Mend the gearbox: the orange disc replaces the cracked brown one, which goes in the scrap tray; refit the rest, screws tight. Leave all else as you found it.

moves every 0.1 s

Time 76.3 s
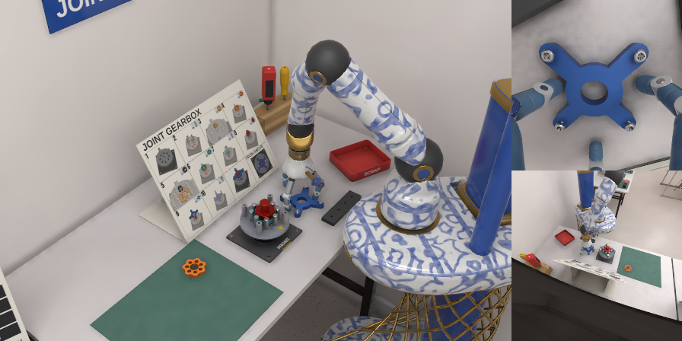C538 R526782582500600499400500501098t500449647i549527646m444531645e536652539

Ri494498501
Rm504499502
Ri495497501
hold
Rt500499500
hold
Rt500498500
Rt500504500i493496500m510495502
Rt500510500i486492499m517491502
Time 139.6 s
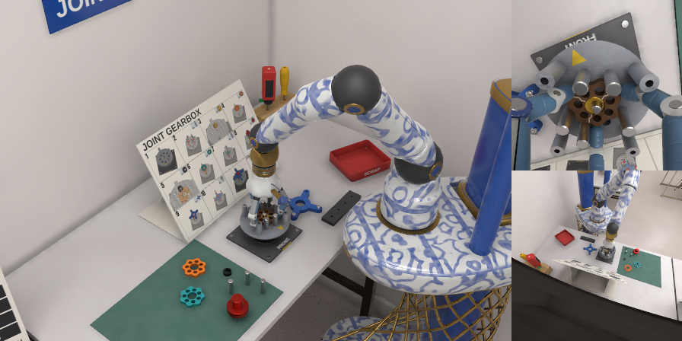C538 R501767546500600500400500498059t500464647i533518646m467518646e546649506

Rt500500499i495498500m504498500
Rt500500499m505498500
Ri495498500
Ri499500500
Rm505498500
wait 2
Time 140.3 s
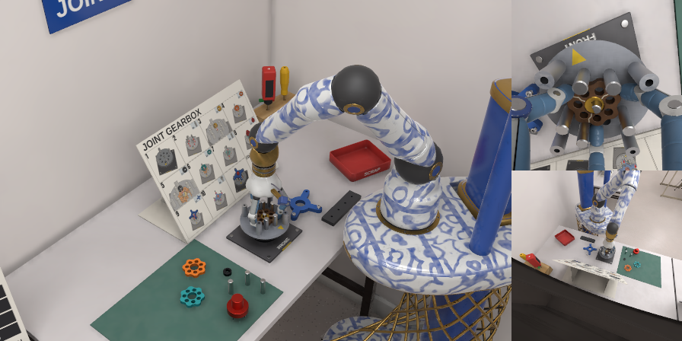C538 R501767546499600500400499498057t500463647i533518646m470517646e546649506

Ri499501500
Ri498500500m501499500
Rt500507498i492496498m508496498
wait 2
Ri491496498m508496498
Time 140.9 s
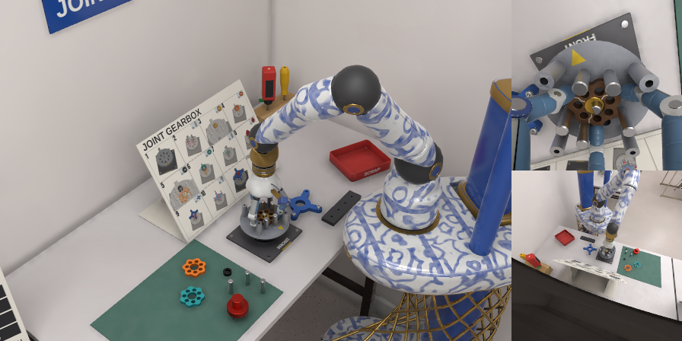C538 R501767546500600500400500498053t500465646i531517646m471517646e546649506

Rt500507499i490495498m509495498
Rt500508498i489494497m510494497
Rt500509498i488493497m511494497
Rt500510497i488494497m512493496
R501502500t500511497i487493497m513492496
R501498500t500512497i486492496m514492496
R500492500i485491495m515491495
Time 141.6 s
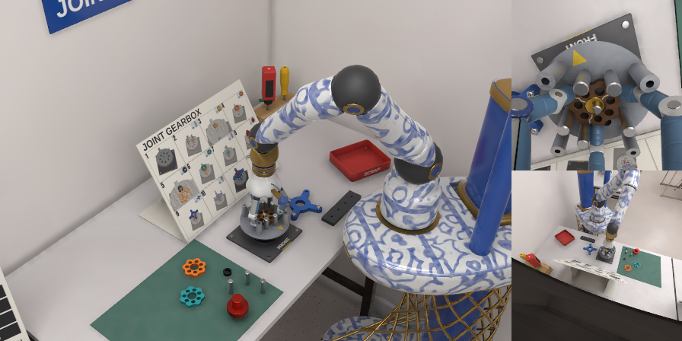C538 R502767546500600500400500498052t500466646i531517646m472516646e546649506

R500484500t500513496i484490495m516490494e509495496
R500479499i483490494m517490493
R500479500t500515495i481490494m518489493
R500481500
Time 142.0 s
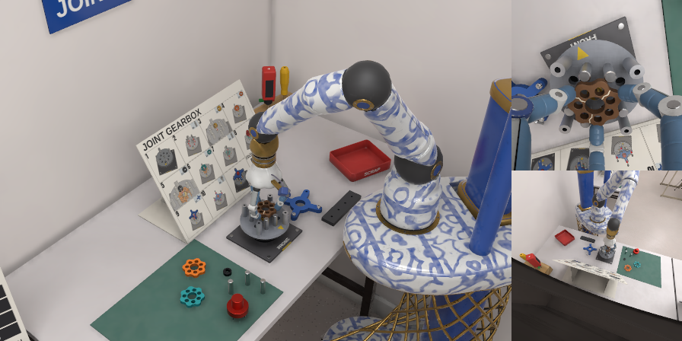C538 R502760546500600500400500498052t500466646i531517646m472516646e551646506

R500488500
hold
hold
hold
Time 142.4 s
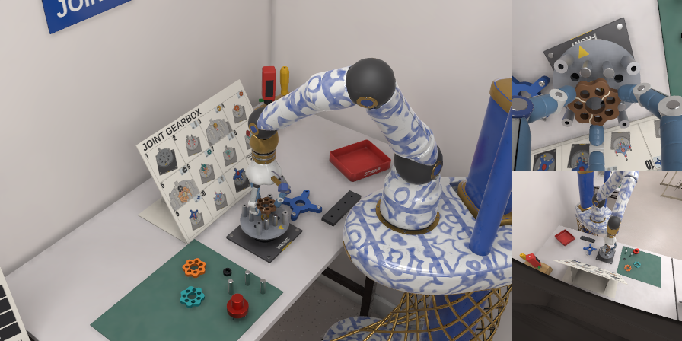C538 R502757546500600500400500498052t500466646i531517646m472516646e553645506

R507497508500505500500
R515495516500510500500
R523494524500514500500
R527495528500516500500
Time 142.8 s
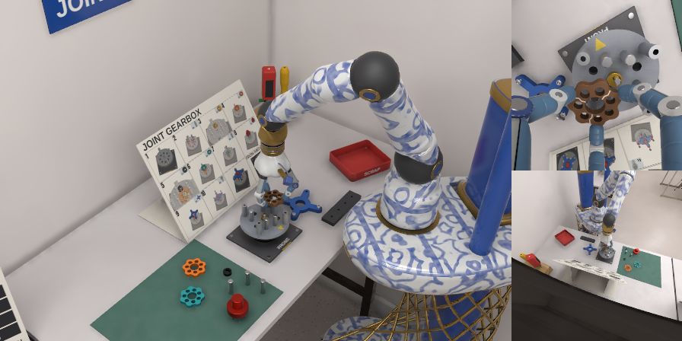C538 R508755553500600500401500513052t500466646i531517646m472516646e555643508

R530497530500518500500e506494509
R531499531500519500500e503496508
R530501531501519500500
R530503531501518500500
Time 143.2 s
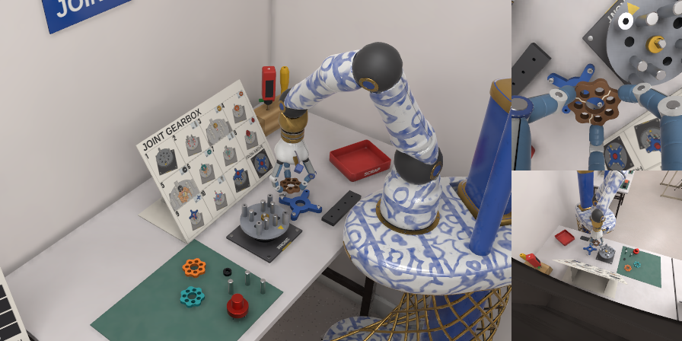C538 R521755566499600500408499539052t500466646i531517646m472516646e557640513

R530506531500518499500
R529507530500518499500
R529507530501518499500
R530507531501518500500e487504517
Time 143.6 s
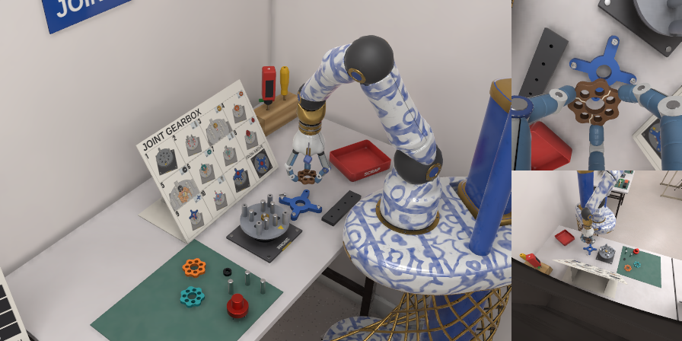C538 R534758578499600499421500561052t500466646i531517646m472516646e554640520

R530508531501519500500
R530508531500519500500
R530507530500518500500
R530507531501518499500
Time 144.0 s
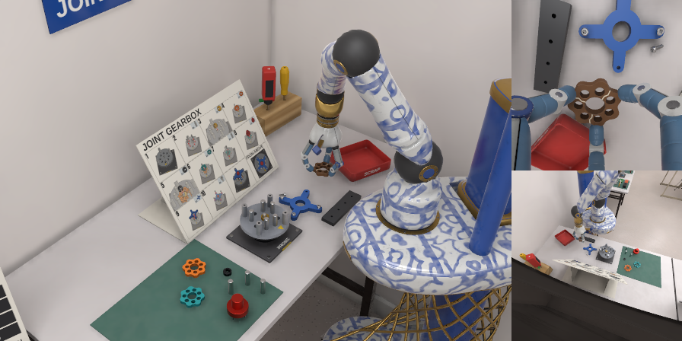C538 R546761591498600499440500580052t500466646i531517646m472516646e549642531

R530508531501518499500
R530508531500519500500
R530507531500519500500e488512533
R530507530501518500500e488514533
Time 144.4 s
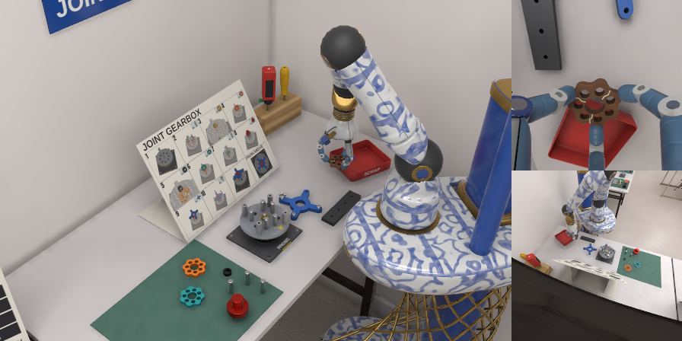C538 R559764604499600499464500593052t500466646i531517646m472516646e544646545

R529508530501518500500e491514534
R529508530501518500500
R530508530500518500500i481489493
R529507529500518500500
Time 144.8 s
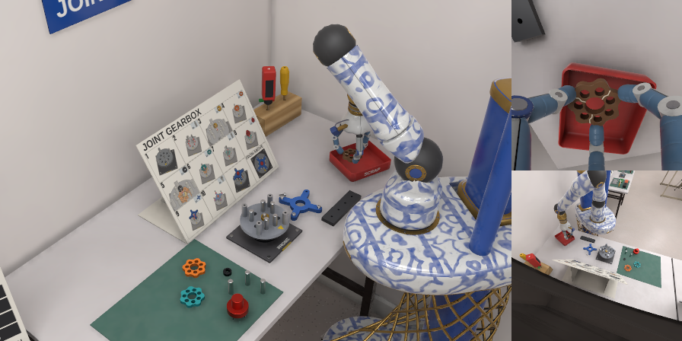C538 R571768616498600500489500599052t500466646i531517646m472516646e541652560

R525506525501515499500
R519504520501512499500
R510502511
hold
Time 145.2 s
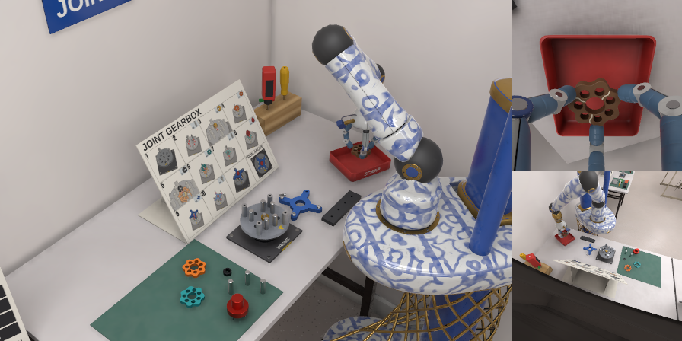C538 R578769624499600500503500600052t500466646i531517646m472516646e542657570

R500500500501500500500
hold
R500501500
R501509501
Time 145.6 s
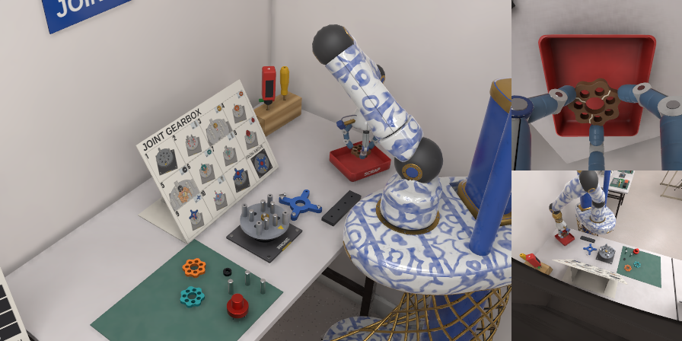C538 R578770624499600501503499600052t500466646i531517646m472516646e542657570

R502519502500501501500e498512515
R502525502
R501526501500500500500
R501520499
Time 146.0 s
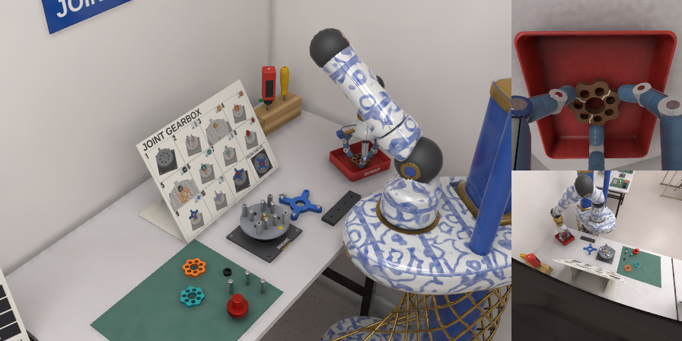C538 R578780624498600500503500600052t500466646i531517646m472516646e541662576

R500513499
R500506499
R499504500
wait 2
Rt500507498i490495497m510495497
Rt500501500i499500500m501500500
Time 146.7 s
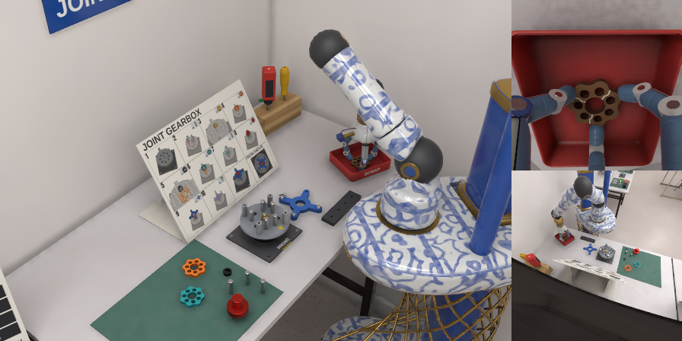C538 R578781624499600501504499600053t500466646i531518646m471517645e541664578

Rt500499500i501501500m499501500
Rt500498500i501501500m499501500
Rt500497500i502501500m498501500
Rt500496500i502501500m497501500
Rt500495501i503502501m496502501
Rt500495501i504502501
Rt500495501m496502501
Rt500495501i505503501m496503501
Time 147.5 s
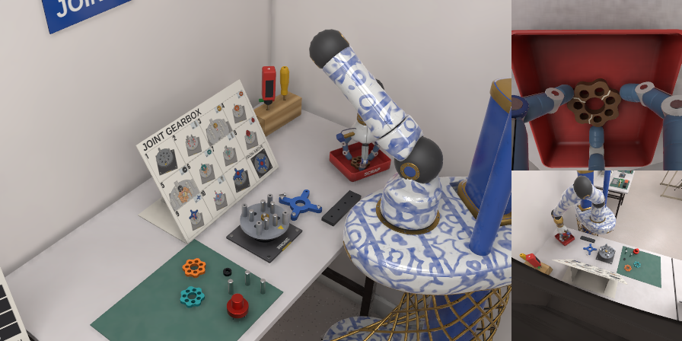C538 R578782624498600501504499600057t500463645i533518645m470517645e541664578

Rt500495501m495503502
Rt500495501i505503501
Rt500495502
Rt500495502i504502502m495503503
Ri504502502m494503503
R500498499
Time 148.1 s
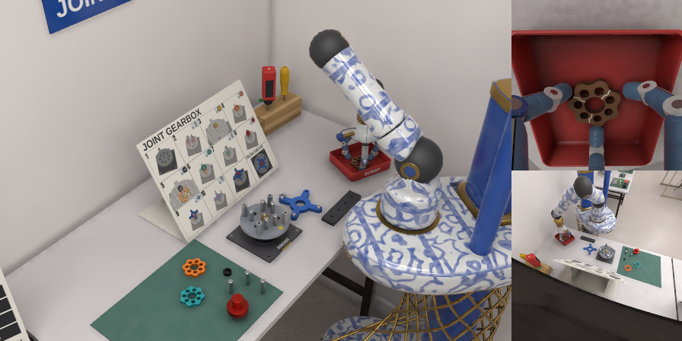C538 R578781624499600501504499600062t500460646i536520647m469518646e541664578

R500489499m494504502
R499479500500499501500t500501500i499500500
R498472499500497500500i497499499m500500499
R492471493500494500500t500505499i495498499m504498499
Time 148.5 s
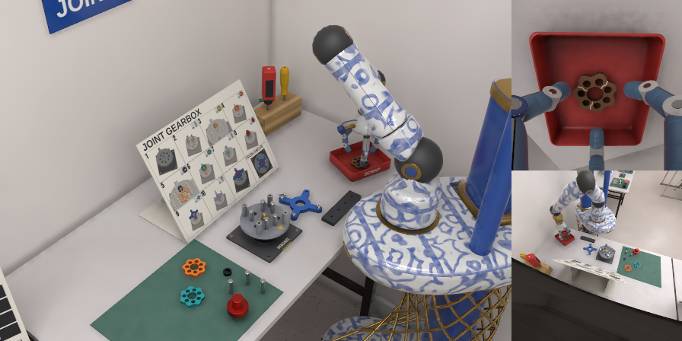C538 R578772624498600501501499600067t500459647i536521647m464521647e542659573

R480473482499489500500t500503499i497499499e497481464
R469479472499486500500t500508498i491495498m510494497
R462485466500486499500t500501500i499499500m502499500
R460490464500486499500t500506499i492495498m508495498
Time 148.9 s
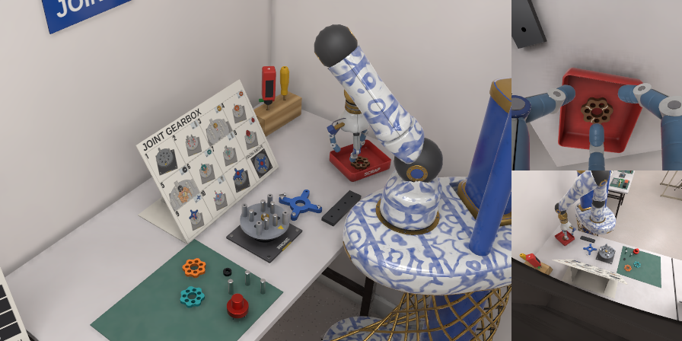C538 R565764612498600501482499598054t500464646i531518646m471517646e542651556

R461492463499486500500t500498501i502501501m497502501e501487455
R460492463499486500500e503489455
R461491464499486500500e506491457
R460491464499486500500e508493459
